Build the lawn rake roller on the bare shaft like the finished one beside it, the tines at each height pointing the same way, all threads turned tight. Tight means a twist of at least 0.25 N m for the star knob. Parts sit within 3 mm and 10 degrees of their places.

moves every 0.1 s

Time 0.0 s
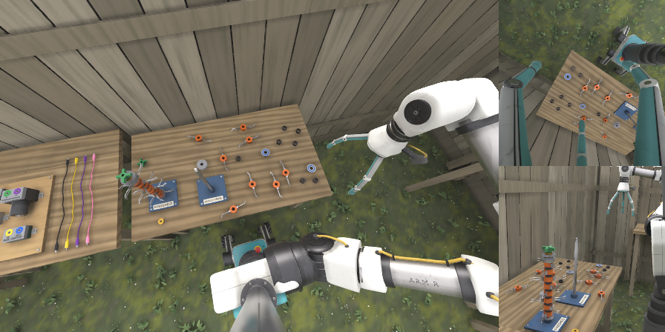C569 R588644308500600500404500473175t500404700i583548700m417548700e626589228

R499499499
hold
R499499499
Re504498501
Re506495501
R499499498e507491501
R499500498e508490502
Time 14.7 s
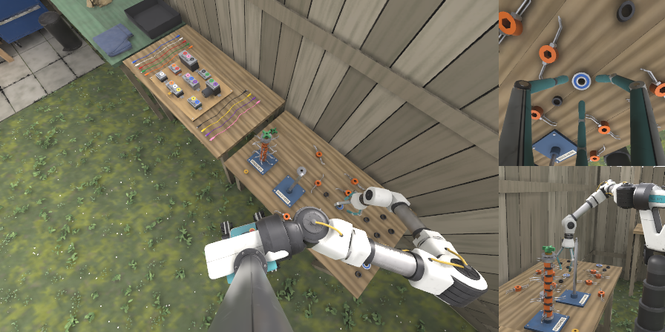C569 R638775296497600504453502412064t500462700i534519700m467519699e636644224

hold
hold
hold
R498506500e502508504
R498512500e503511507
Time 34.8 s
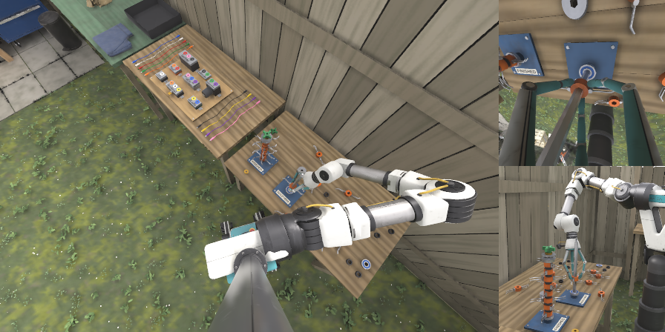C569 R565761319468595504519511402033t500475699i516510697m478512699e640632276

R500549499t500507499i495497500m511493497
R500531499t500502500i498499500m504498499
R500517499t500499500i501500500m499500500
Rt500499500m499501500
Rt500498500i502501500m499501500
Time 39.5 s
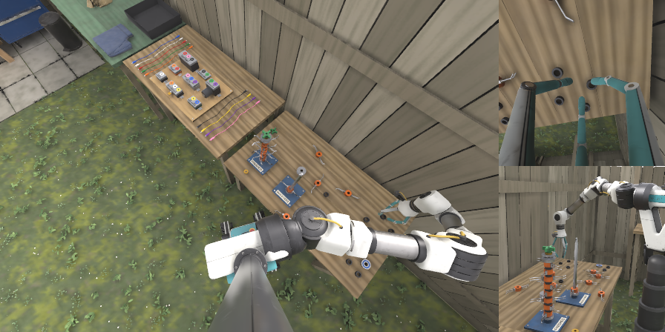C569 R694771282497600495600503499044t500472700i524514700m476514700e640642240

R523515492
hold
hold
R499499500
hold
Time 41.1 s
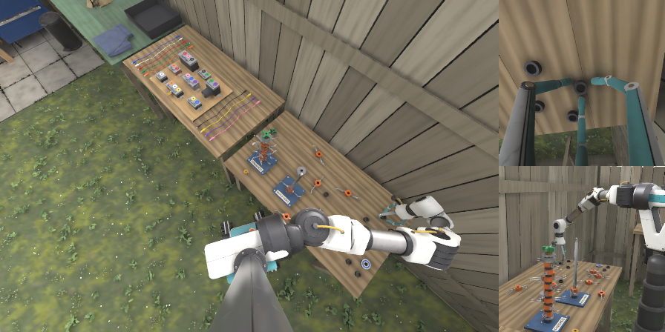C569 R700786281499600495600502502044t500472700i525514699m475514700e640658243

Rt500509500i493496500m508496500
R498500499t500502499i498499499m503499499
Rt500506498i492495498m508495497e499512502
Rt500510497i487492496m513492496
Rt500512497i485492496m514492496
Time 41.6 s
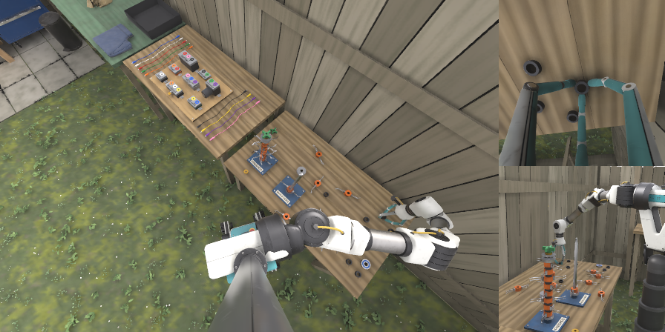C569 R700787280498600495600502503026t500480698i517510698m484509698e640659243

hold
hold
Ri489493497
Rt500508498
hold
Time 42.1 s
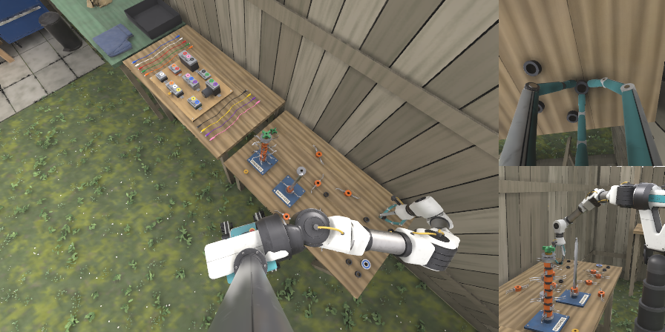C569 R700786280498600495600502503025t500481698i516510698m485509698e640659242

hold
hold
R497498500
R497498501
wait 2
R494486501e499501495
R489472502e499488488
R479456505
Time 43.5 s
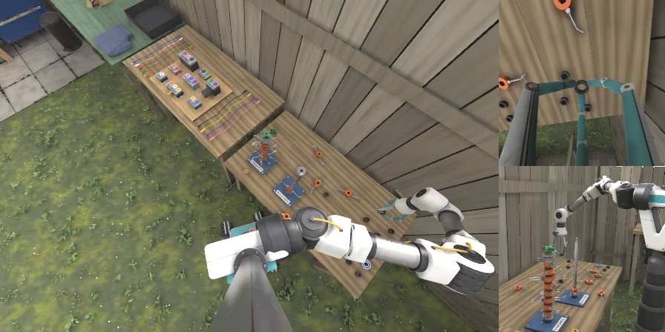C569 R683762285499600495600501502025t500481698i517510698m485509698e637636231

R440450517500501501500
R439452518500503501500
R438454518500507501500
R437456518500510501500
R436457518500512501500
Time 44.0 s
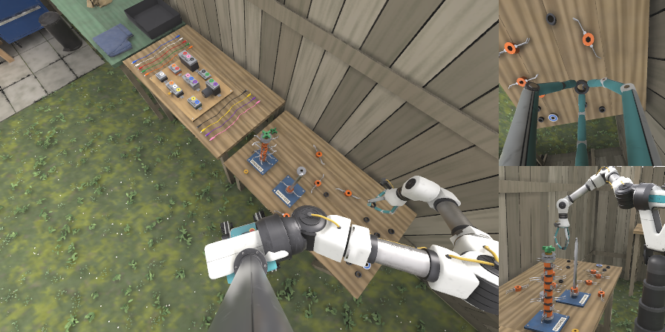C569 R662746291499600495600501498025t500481698i516510698m485509698e631619227

R435458518500513501500
R435459518500514501500e490478499
R435460519500515500500e491482499
R435461519500516500500
R434462518500517501500
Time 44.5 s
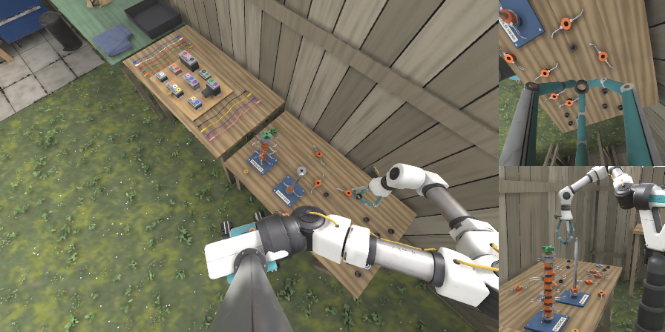C569 R635728300498600496597501478025t500481698i516510698m485509698e626608227

R433463518500517501500
R433464518500517501500
R432465519500517501500e496483516
R432466519500517501500e504499515
R431467519500517501500e514514516
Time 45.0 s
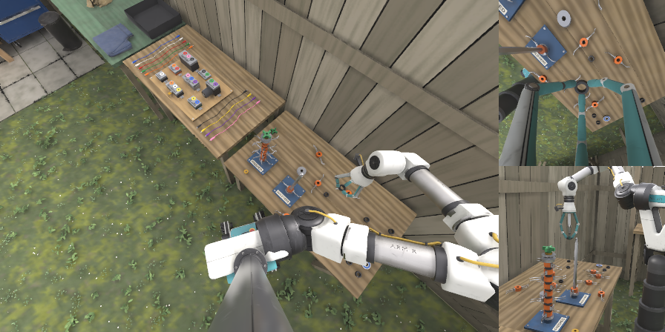C569 R609714307497600497590501456025t500481698i516510698m485509698e623600231

R432468519500516501500e516516522
R432469519500516500500e513507532
R431470519500515500500e508497542
R429473520500514500500e504492551
R430477519500513501500e502491556
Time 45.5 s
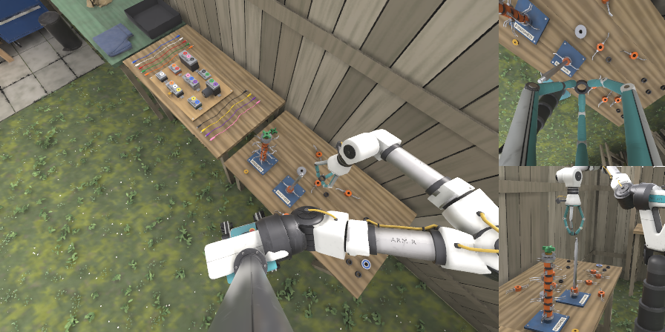C569 R582702315497600498579501438025t500481698i516510698m485509698e627601244

R437484517500510501500e500493555
R448491514e499495549
R466496509
R481498504i489492496m512494496
hold
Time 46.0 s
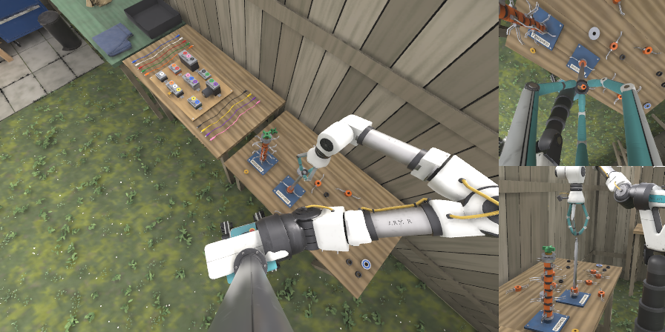C569 R564699320496600497573501432025t500481698i517509698m485509698e627598262

hold
hold
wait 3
R500499499
hold
hold
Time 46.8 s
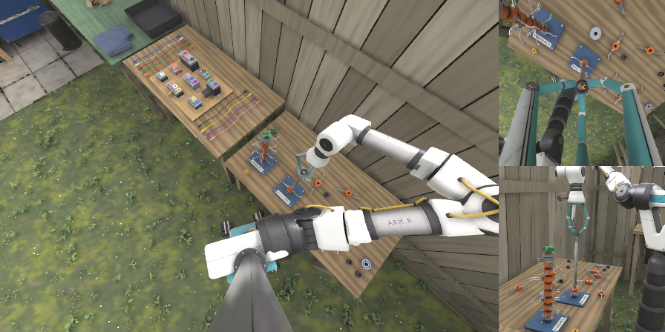C569 R564699320496600498573502432025t500481698i517509698m485509698e627598262

hold
R499499499
hold
Ri488494496
R499500499
R499506497
R499514496
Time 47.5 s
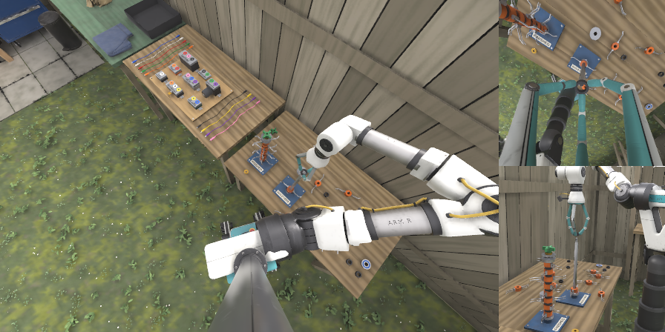C569 R564700320496600498573502432025t500481698i517509698m485509698e627598263

R499523496
R499529497
R498533498
R498537499500500501500
R500544500498500505500
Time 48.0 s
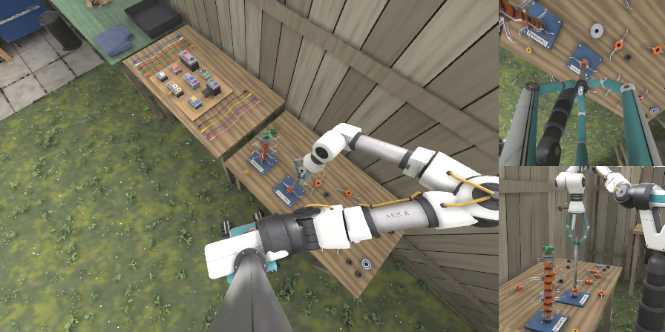C569 R564712319495600497573502432025t500480698i516509698m485509698e629602268

R502552501495500510500
R504557501492500516500
R505559501491500518500
R504562501493500515500
R503565500495500511500
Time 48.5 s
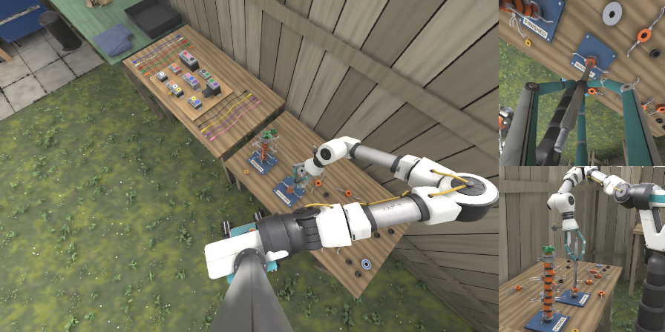C569 R564734320475596487572509431025t500480698i515509698m484509698e635617274

R501568499
R500569499
R500568499t500508498i491494497
R499565499
R499555498
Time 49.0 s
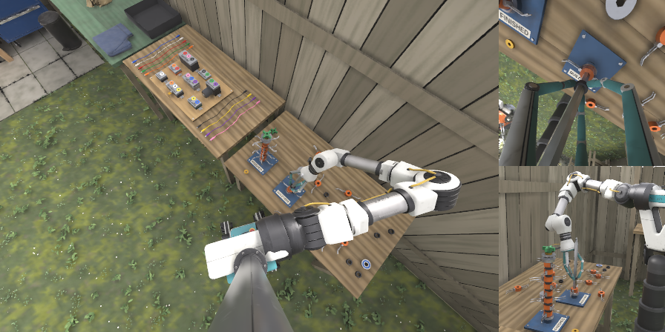C569 R564761320471595485571511431025t500480698i515509697m484508698e638636283

R499543498t500507499i494495499m510496497
R499526499t500502500i498499500m503499499
R499514499t500500499i500501500m499500500
Rt500499499i500501500m498501500
Rt500498500i501501500m498501500
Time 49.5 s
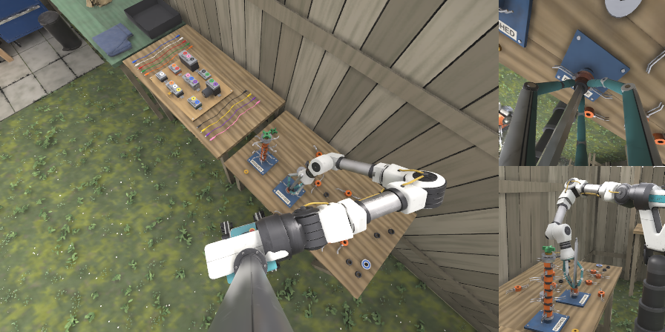C569 R564770319472595486571511431028t500478698i517510698m482509699e638645286

Rt500498500i502501500m498502500
Rt500496500i505503500m495503500
Rt500496500i508505501m495504500
Rt500497501i509506503m496503501
Rt500498501i508504503m498502501
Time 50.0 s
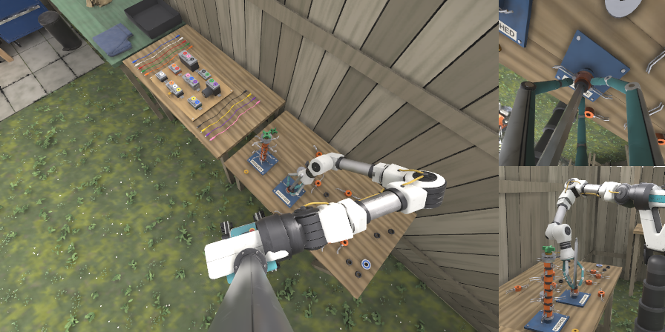C569 R564770319472595486571511431043t500473699i525515699m476513699e638645286

Ri502501501
Ri499499500
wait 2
R505491501
R513484504t500497500i502501500m498502500
R529481509t500496500i503502500m496503500
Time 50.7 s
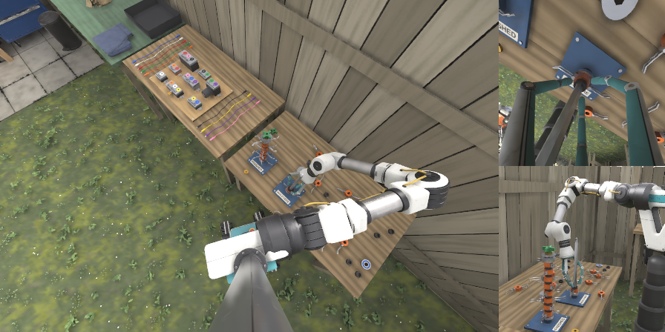C569 R565768320472595486571511431045t500471699i525514700m475514700e638643285

R544483513t500496500
R556489516501501499500m498501500
R561494517501501498500
R564499516502501497500
R564504515502501496500
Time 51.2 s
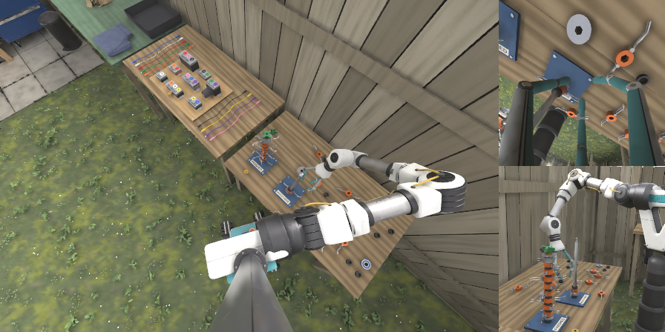C569 R586764326473595486571510430052t500467699i528516700m472516700e638632281

R563510514503501495500
R559516512503501495500
R547521509
R533524506
R518518503
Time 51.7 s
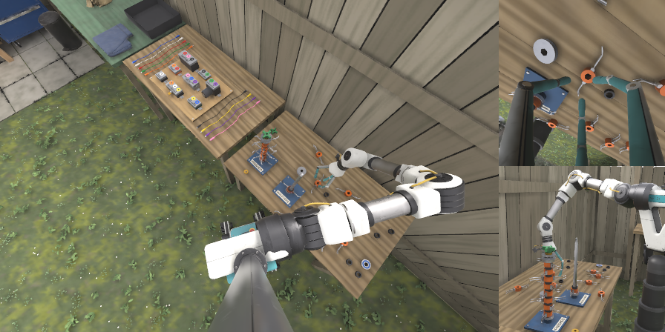C569 R608772331477597489571509430052t500467699i528516700m472516700e638633281

hold
hold
hold
hold
R498505499
R498512498
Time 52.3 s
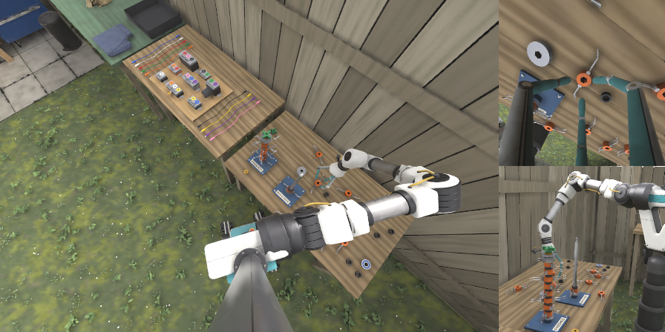C569 R610774332478597490571509430052t500467699i528516700m472516700e638635281

R497520498
R498524498
R498524499
R499521498t500503500i497498500m503498500
R499514499t500508500i492495500m508496500
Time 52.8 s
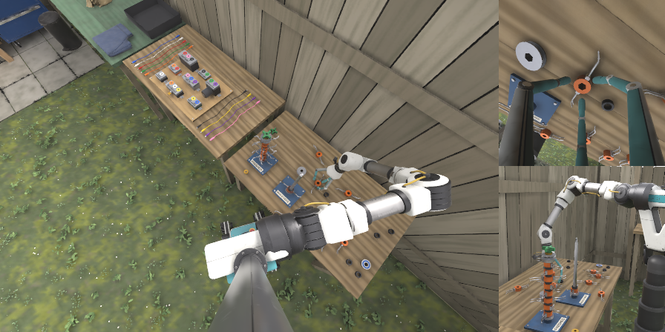C569 R609783331478597490571509430051t500468699i527516700m472516700e638642283

R499507499t500502499i497498499m502499499
Rt500506499i492495498m508495498
Rt500503500i497498500m503498500
Rt500503501
Rt500501500i499500500m501499500
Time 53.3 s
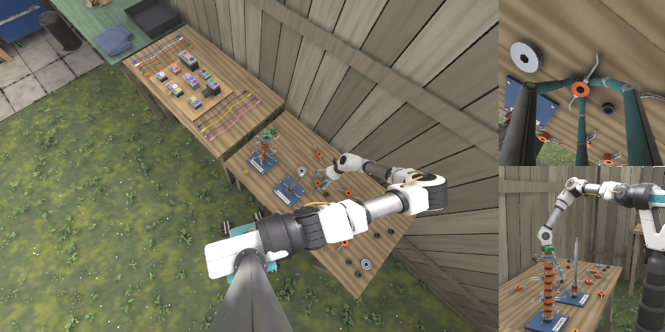C569 R609785331478597490571509430036t500474700i520512699m479512700e638644284

Rt500505498i494496498m507496497
Rt500509497i489493496m513493496
R499497499t500509497i488493496m513493496
R499487499
R499473499
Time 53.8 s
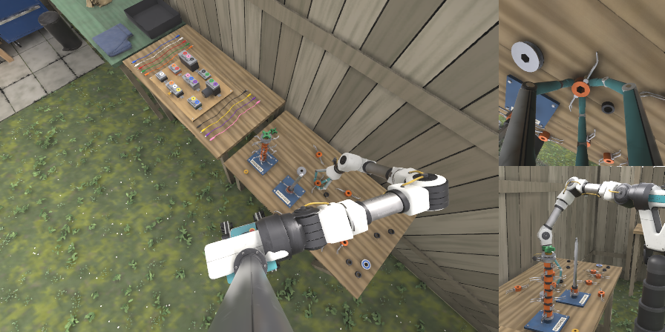C569 R609783331478597490571508430034t500476698i519511699m480512699e638643284

R499454499m511492496
R498440499
R497430498e496453479
R496426498
R495425498
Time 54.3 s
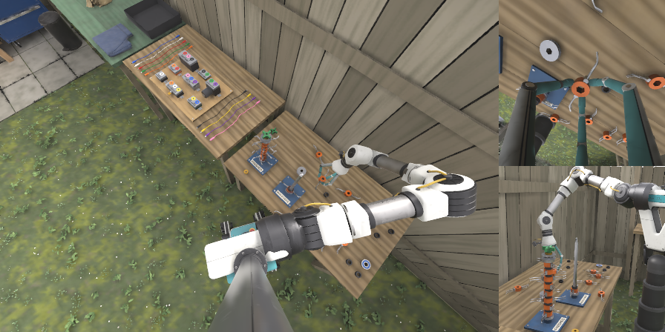C569 R609760331478597490571509430034t500475698i519511699m480512699e637627277

R494425497
R492425496499501500500
R490425496499503500500
R487425495499508500500
R484426494500512500500
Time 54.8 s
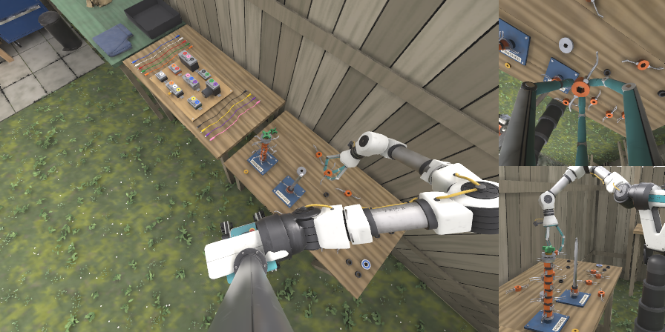C569 R605731331478597491567508426034t500475698i519511699m480512699e631608267

R479428492500516500500
R473431490500519501500
R465435489500520501500
R458441487500521501500e481478463
R448450485500521501500e491494463
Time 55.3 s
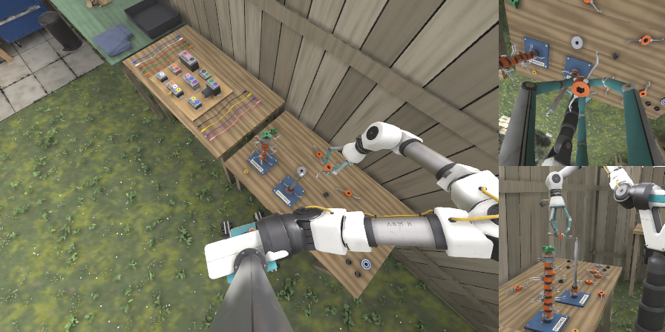C569 R595707328477597496549508413034t500475698i519511699m480512699e622592252

R441461482500520501500e502510466
R436475481500519500500e511520476
R434486481499517500500e518526488
R440495483499513500500e522531501
R451501487e520525508
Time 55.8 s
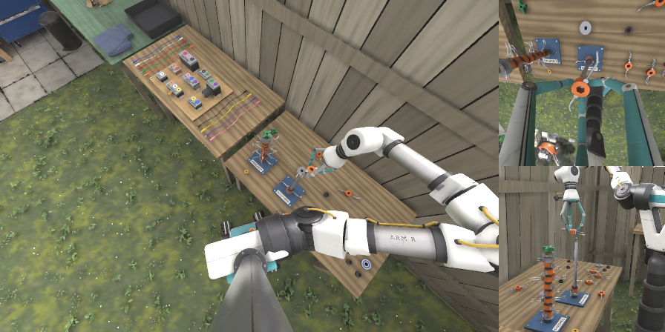C569 R570697321477597502525508403034t500475698i519511699m480512699e625597244

R468502491500504501500e513517508
hold
hold
hold
hold
hold
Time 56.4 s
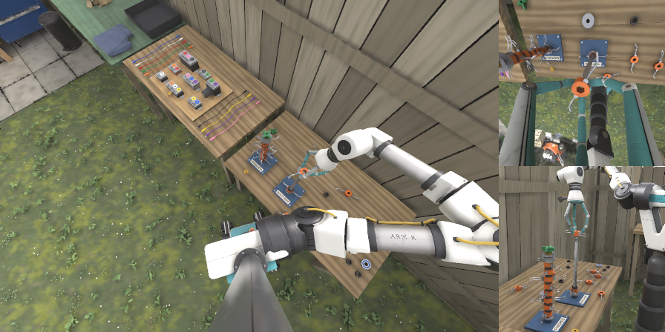C569 R564698320476597503522509403034t500475698i519511699m480512699e628601246

R499506499500501500500m511491496
R500513499
R500522499500502500500
R499527499500501500500
R499531499
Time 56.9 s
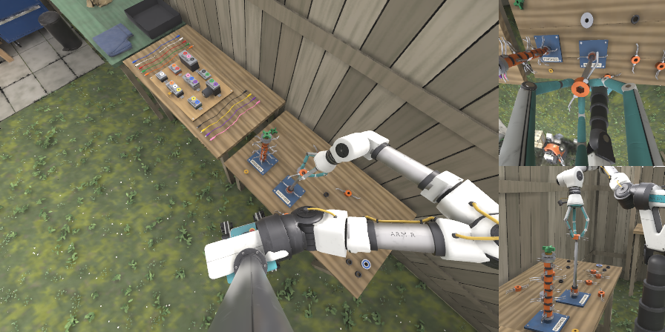C569 R564703320476597503521508403034t500475698i519511699m480511699e629602248

R498533499
R499540499
R499547499501500502500
R500555499501500504500
R501561500501500506500
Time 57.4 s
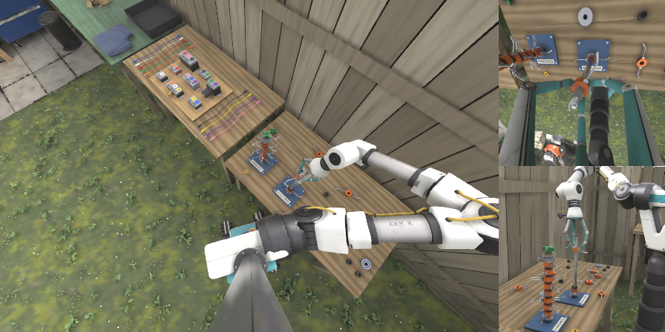C569 R564718319475597503521509403034t500475698i519511698m480511699e632606257

R501564499501500505500
R500566499501500504500
R500566499
R499566499
R499565499
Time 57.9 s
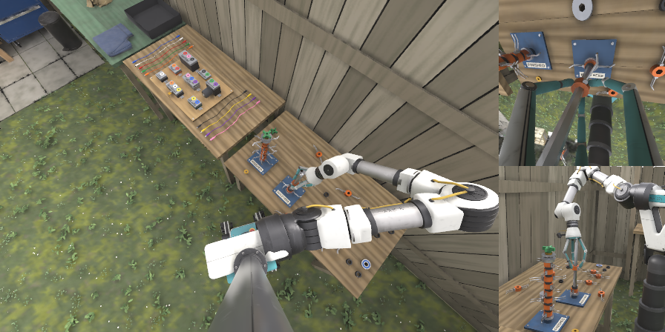C569 R564746320469595504521511403034t500475698i518511698m479511699e637620270

R499561499
R499551499
R499539499t500506499i493495498m510494497
R499525499t500502499i498498499m503498499
Rt500499500i501500500m499500500
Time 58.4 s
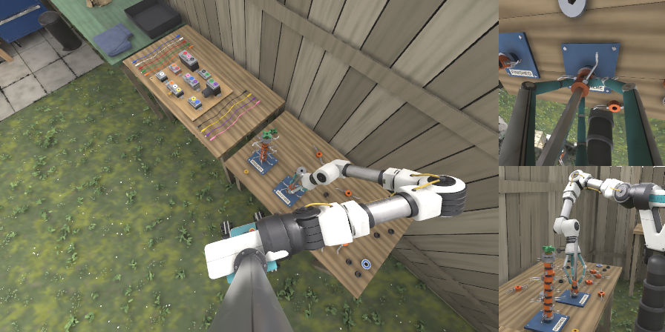C569 R564765319469595504521511403034t500475698i518511698m479511699e639634279

Rt500499500i501501500m499501500
Rt500498500i502501500m499501500
Rt500498500i502501500m499501500
R498499499t500495500i506503500m496502500
Rt500496501i507504501m496503500
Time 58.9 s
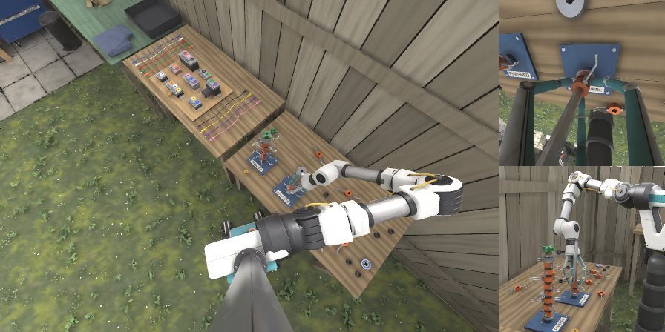C569 R564767319469595504520511403042t500471698i522512698m476513699e639635280

hold
Ri503502501m498502500
hold
hold
Ri501500500
Rt500499500
hold
R498499498
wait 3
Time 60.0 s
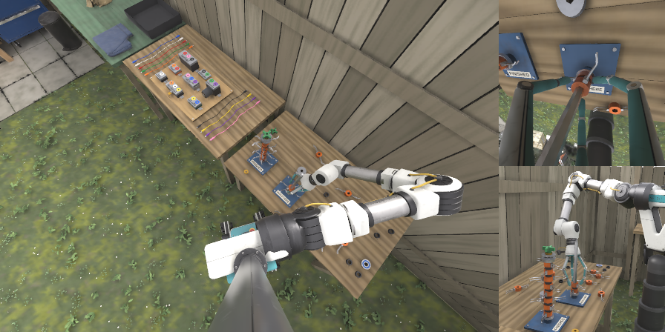C569 R564767319469595504520511403052t500467699i528516699m472516699e639636280

R504490498
R512481496t500502500i498499500m502499500
R529476491e497462473
R545477486t500506499i492496499m508496499e496459462
R557483481500497500500t500503500i498499500m502499500
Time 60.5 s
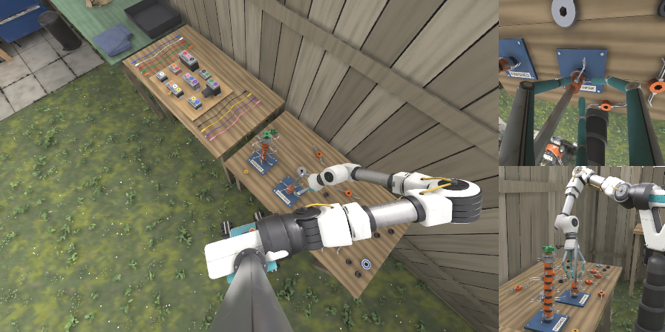C569 R574760316469595504521511403042t500471699i523513699m477514699e638626273

R563489478500493499500t500504499i496498499m504498499
R564494475500488498500t500499501i502501501m498501501
R565497474500485498500
R564499473500482497500t500499501
R564501472500480496500
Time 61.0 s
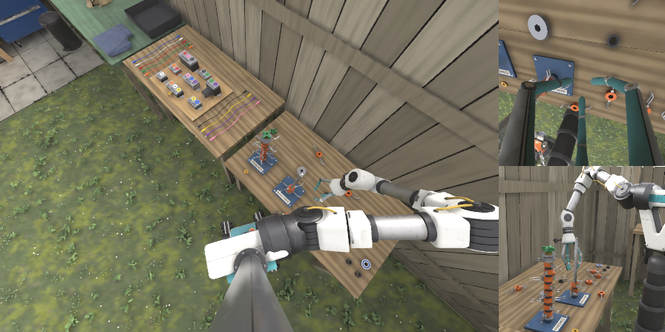C569 R600759307472596498537510408044t500472700i524514700m476514699e636618257

R564502472501479496500
R564502471501478496500
R564503471501477495500e500507476
R564503471501476495500
R564504472501476495500
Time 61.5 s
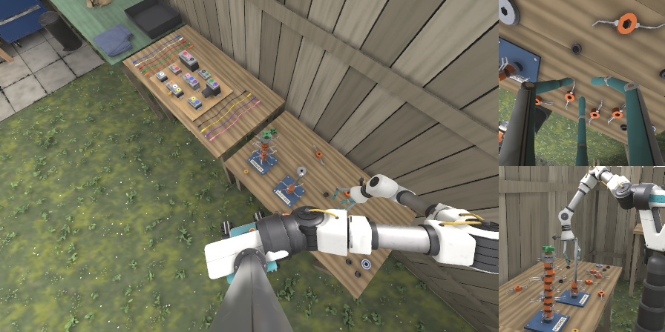C569 R626760296478597492564508423044t500472700i524514700m476514700e636618247

R563504472502476495500
R563504471502476495500
R563505470502475495500
R563506470503475496500
R563506470503475496500
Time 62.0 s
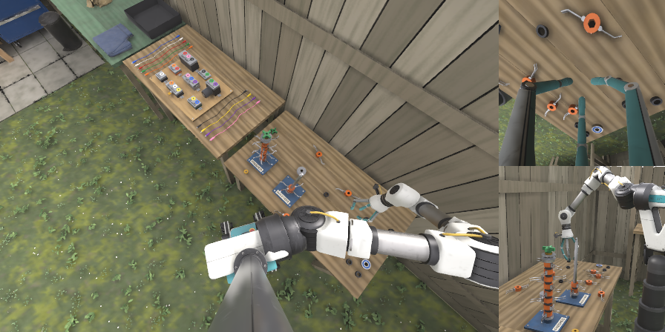C569 R652763284487599490586506449044t500472700i524514700m476514700e636621239

R563506470503476496500
R563507470503477496500
R563508470503477496500
R563509470503478497500e504536484
R563510470503479497500
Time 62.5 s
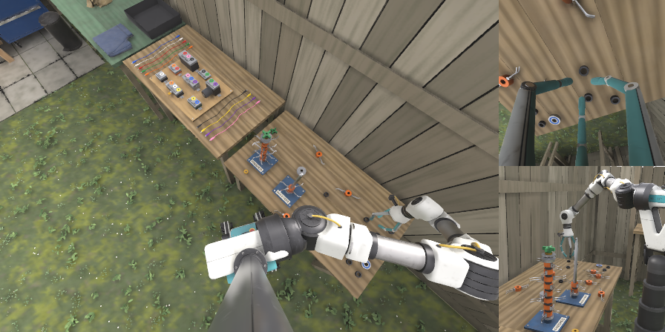C569 R678766272494599491597504478044t500472700i524514700m476514700e636630232

R562511470503480497500
R561513470503481497500
R559514472503483498500e504553498
R550516476502487498500e504558501
R538517482e503555505
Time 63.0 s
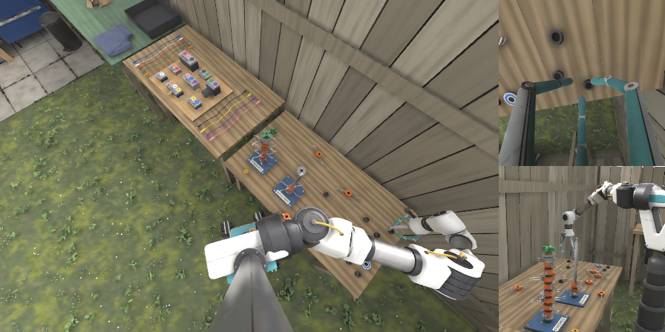C569 R702772262497600495600503501044t500472700i524514700m476514700e637647228

R522513489500496499500
hold
hold
hold
hold
hold
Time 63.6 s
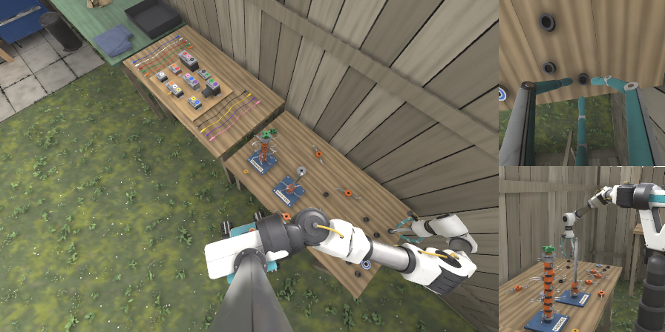C569 R706775260498600495600502503044t500472700i524514700m476514700e637655228

R498509501
R499519502e498532507
R499528502e497543508
R498530502e496546508
R497522501
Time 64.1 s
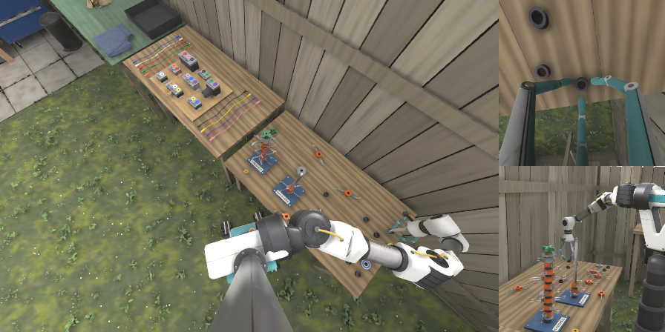C569 R706783260498600495600502503044t500472700i524514700m476514700e636664229

R497511501500500499500
R498503500
Rt500503500i497499500m502498500
Rt500509500i493496500m507496500
R498500500t500502499i498499499m502499499
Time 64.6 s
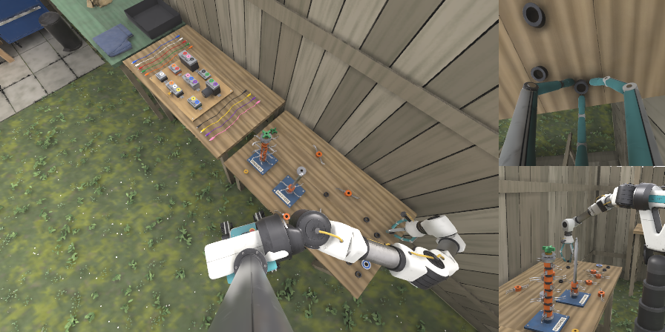C569 R706786260499600495600501503033t500478700i520512699m480512699e636667229

Rt500506498i492495498m508496498
Rt500510497i487492496m513493496
Rt500512497i485491496m515491496
hold
hold
Rt500509498
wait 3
R498498501
R497498502
